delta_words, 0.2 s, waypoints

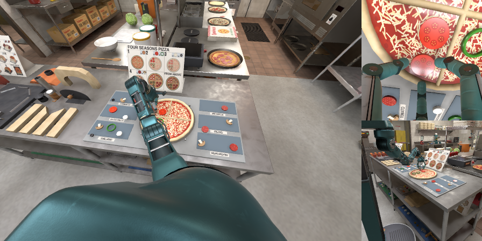R -185 598 523, 0 100 0, -47 0 -88, 54, tips 0 -36 152, 31 18 152, -30 18 152. Base. Head 23 55. Camera 650, 0 82 57, 100 0 0

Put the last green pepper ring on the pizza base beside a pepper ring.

R left 20 up 22 near 12 ccw 2 open 9t500496500i504502500m496503500 B500500500
